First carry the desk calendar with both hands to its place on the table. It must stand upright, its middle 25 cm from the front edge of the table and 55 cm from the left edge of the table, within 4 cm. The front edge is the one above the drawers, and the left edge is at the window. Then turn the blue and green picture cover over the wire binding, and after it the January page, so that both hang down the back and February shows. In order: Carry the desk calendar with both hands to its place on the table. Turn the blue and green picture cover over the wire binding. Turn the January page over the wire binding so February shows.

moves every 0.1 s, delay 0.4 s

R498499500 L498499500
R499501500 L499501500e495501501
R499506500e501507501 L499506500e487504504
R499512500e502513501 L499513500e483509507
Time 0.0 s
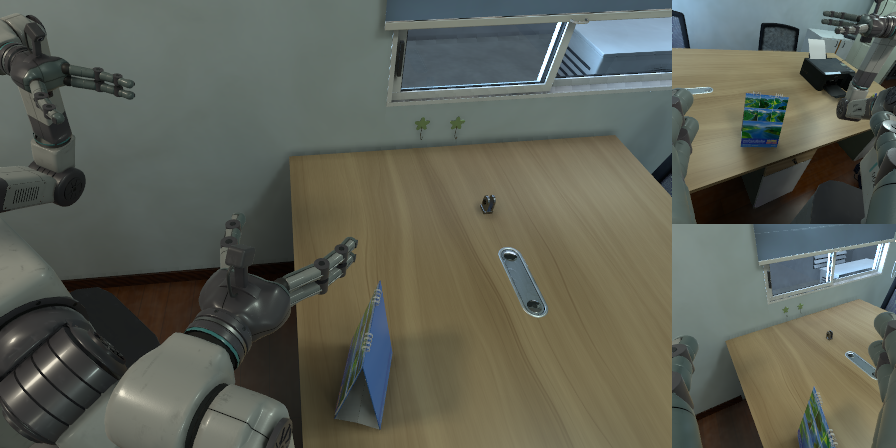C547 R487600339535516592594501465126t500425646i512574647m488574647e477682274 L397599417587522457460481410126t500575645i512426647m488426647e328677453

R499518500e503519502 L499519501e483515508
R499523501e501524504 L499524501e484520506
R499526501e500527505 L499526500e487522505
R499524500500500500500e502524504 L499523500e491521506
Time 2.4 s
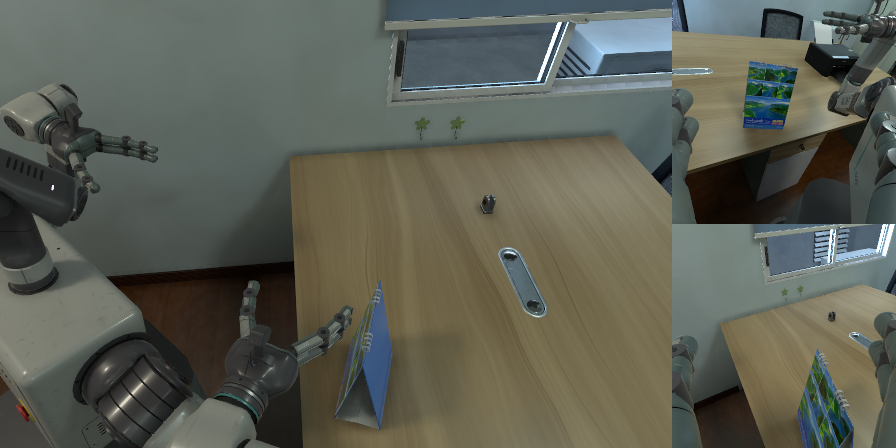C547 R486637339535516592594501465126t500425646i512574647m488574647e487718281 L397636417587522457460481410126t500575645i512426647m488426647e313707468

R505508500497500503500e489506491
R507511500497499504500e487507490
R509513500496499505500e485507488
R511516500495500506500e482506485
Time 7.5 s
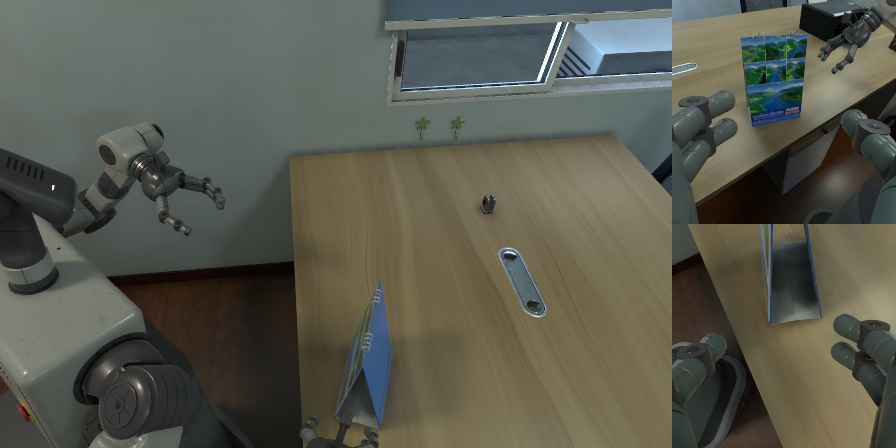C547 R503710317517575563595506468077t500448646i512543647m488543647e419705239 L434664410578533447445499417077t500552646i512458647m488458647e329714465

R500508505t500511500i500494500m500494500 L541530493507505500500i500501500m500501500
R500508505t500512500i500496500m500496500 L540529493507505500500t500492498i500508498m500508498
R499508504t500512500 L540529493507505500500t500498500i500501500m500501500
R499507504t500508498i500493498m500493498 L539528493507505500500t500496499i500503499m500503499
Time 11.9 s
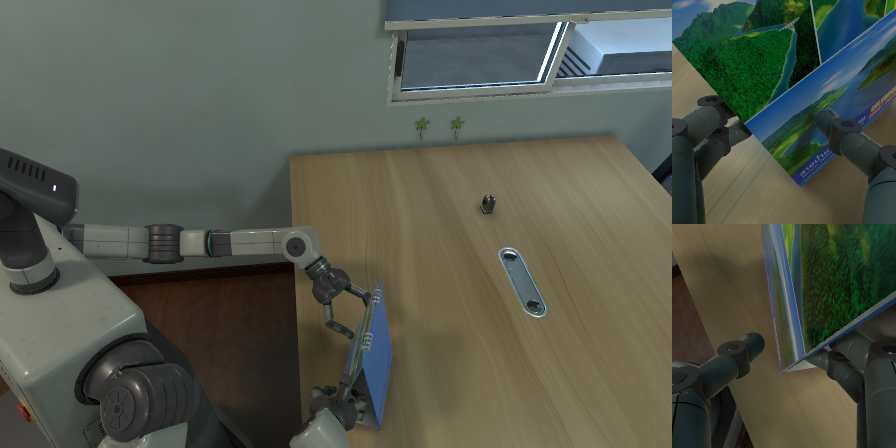C547 R504734344518575563594506466024t500479646i512520647m488520647e428712243 L515727382560554441422523442046t500532645i512469647m488469647e389713433

Rt500505500i500495500m500495500
Rt500505500i500495500m500495500
Rt500505500i500495500m500495500
Rt500505500i500499500m500500499
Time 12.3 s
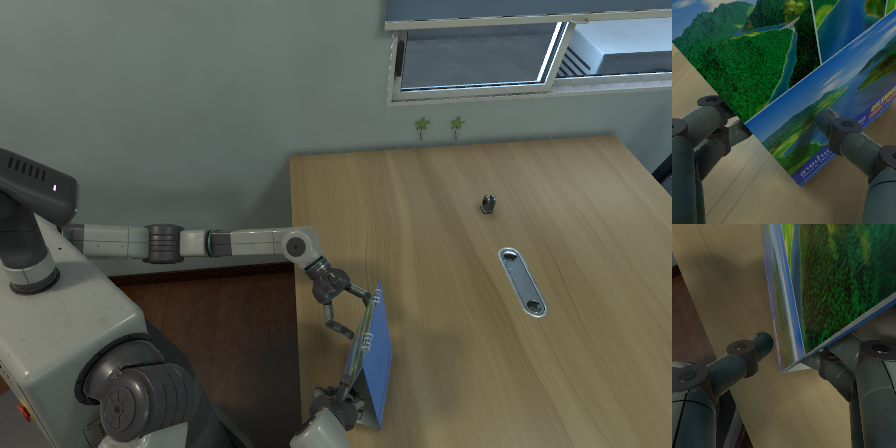C547 R504734344518575563594506466014t500484646i512515647m488515647e428712243 L515727382560554441422523442046t500532645i512469647m488469647e389713433

Rt500505500i500501500m500501500
Rt500503499i500497499m500497499
Rt500510494i500489495m500489496
Rt500518489i500482492m500483493
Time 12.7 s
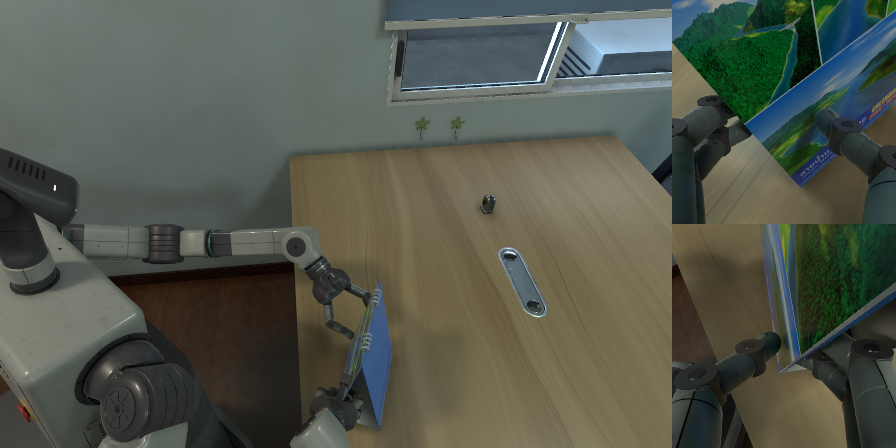C547 R504734344518575563594506466004t500490646i512511647m488511647e428712243 L515727382560554441422523442046t500532645i512469647m488469647e389713433

Rt500521487i500482491m500482491
Rt500520488i500483492m500483492
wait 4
R498497499
hold
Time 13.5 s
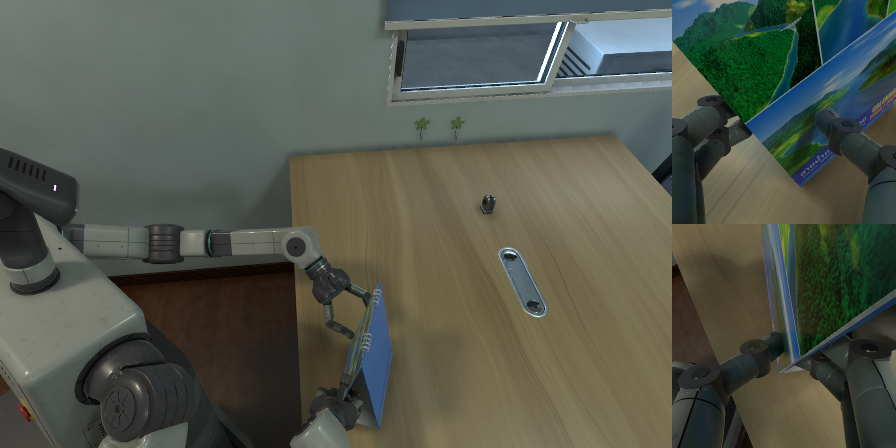C547 R504734344518576563594506466000t500493644i512509646m488509646e428712243 L515726382560554441422523442046t500532645i512469647m488469647e389713433

R498497500
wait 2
Lt500498500i500503500m500503500
Lt500495500i500505500m500505500
Li500505500m500505500
Lt500495500i500505500m500505500
Lt500495500i500505500m500505500
Lt500495500i500505500m500505500
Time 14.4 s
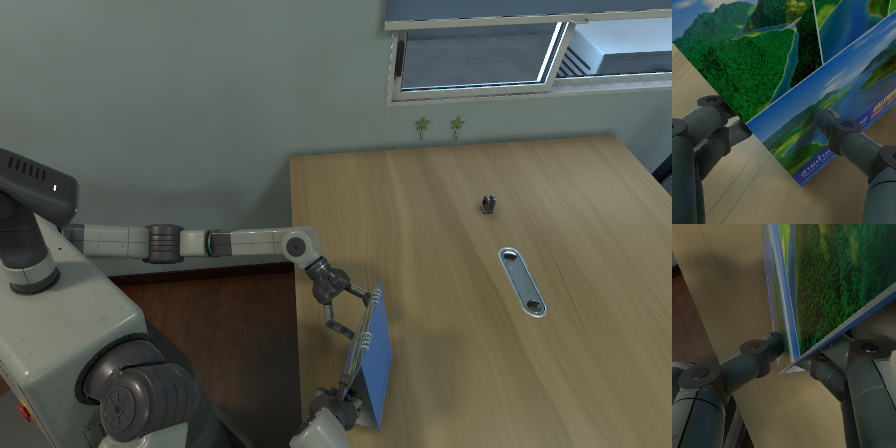C547 R504734344518576563594506466000t500493644i512509646m488509646e428712243 L515727382560554441422523442045t500532645i512469647m488469647e389713433

Lt500495500i500505500m500505500
Lt500495500i500505500m500505500
Lt500495500i500505500m500505500
Lt500495500i500505500m500505500
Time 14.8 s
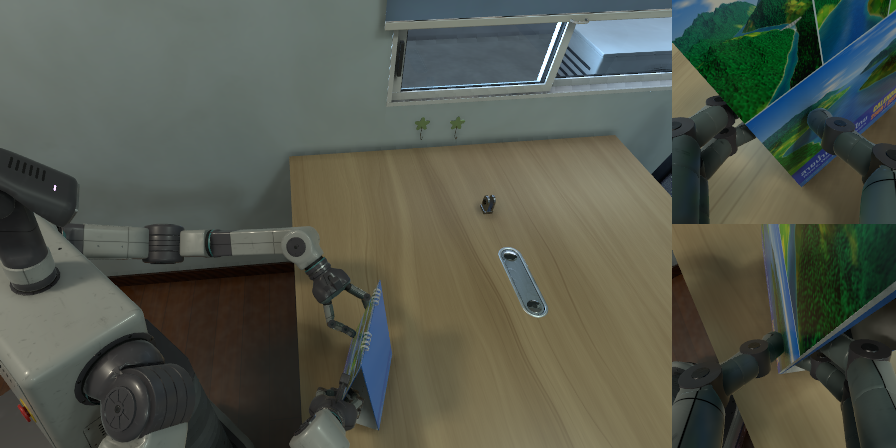C547 R504734344518576563594506466000t500493644i512509646m488509646e428712243 L515727382560554441422523442033t500526645i512475647m488475647e389713433

Lt500495500i500501500m500501500
Lt500498499i500502499m500502499
Lt500495498i500505498m500505498
Lt500492496i500508497m500508497
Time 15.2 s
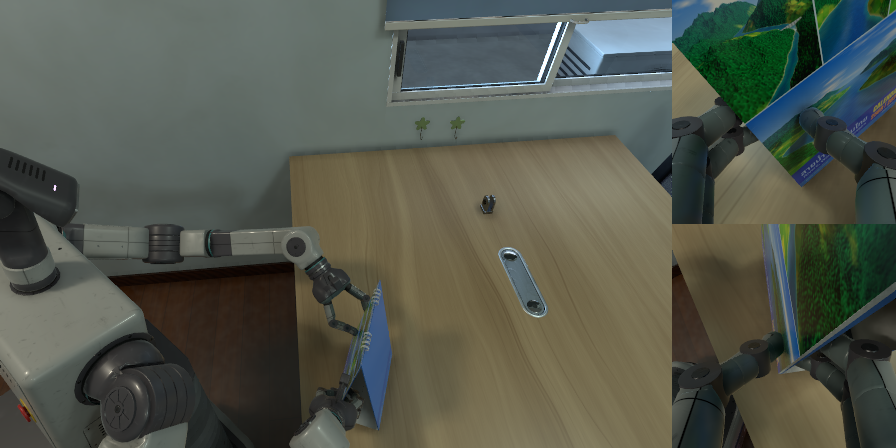C547 R504734344518576563594506466000t500493644i512509646m488509646e428712243 L515727382560554441422523442021t500519645i512481647m488481647e389713433

Li500507498
Lt500492497
hold
L499498499
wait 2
R498494500 L499495500
R499490501 L499490500
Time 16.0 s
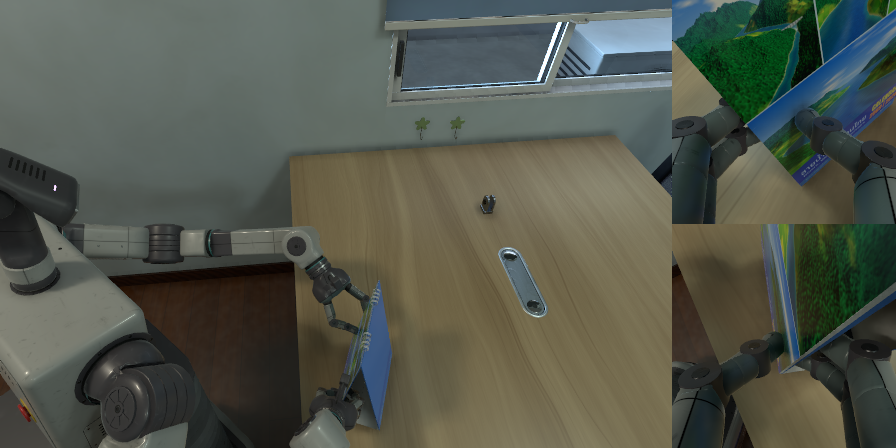C547 R504734344518576563594506466000t500493644i512509646m488509646e428712243 L514727382559554440421522443016t500517645i512484646m488483646e389713433

R499484503 L499484502
R500480506 L499481506500498499500
R502481516500497500500 L499482516500496499500
R506485528500495500500 L499486528500494499500e496498510
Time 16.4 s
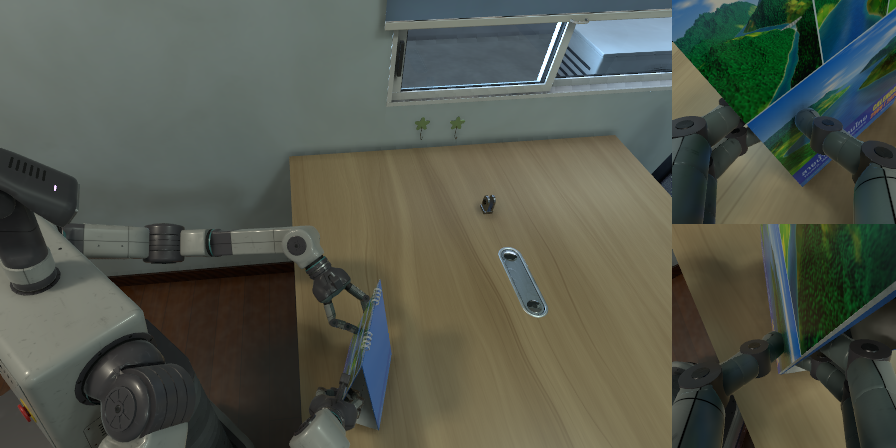C547 R504733344518576563594506466000t500493644i512509646m488509646e428712243 L514726382559554440421522443016t500517645i512484646m488483646e389713433

R509491539500493500500t500519489m500482491 L499491540500492500500e492499512
R510495545500492500500 L499496546500491500500e490500514
R511496547501491500500 L499497548501491499500
R511497548501491500500 L498498548500490499500
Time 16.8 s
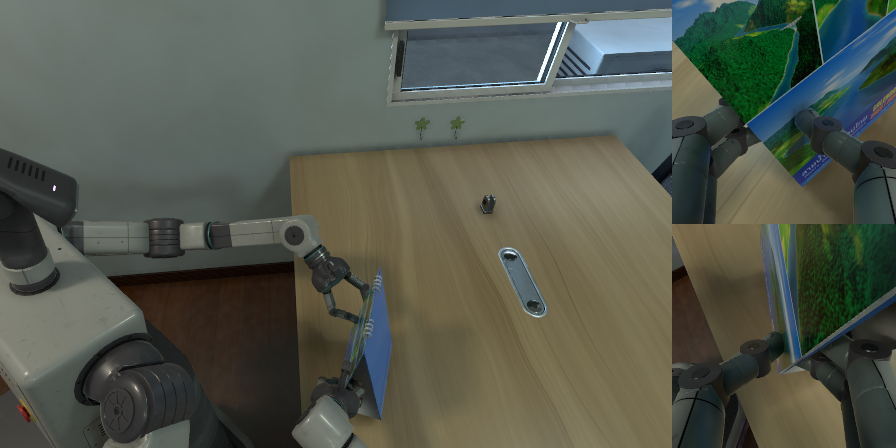C547 R505727348517576563595506468000t500493644i512509646m488509646e435712243 L514719387561554442423523440016t500517645i512484646m488483646e389710436

R511497548501491499500 L498498548500490499500
R510497547500491499500 L498499546500490500500
R509497543501492500500 L499498542500491500500
R508497538501494500500 L499498536500492499500
